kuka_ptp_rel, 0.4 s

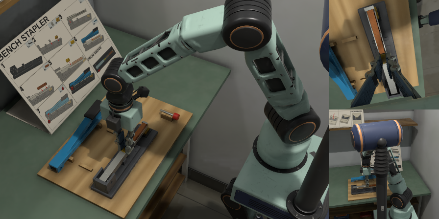R joints -47 23 -27 114 14 46 101, 426 181 929, 1 0 -100, -100 -2 -1, 12. Torso joints 329. Camera -35 766 1909, 33 -58 -74, -87 -49 0

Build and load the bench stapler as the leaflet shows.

GRIP(21.7)
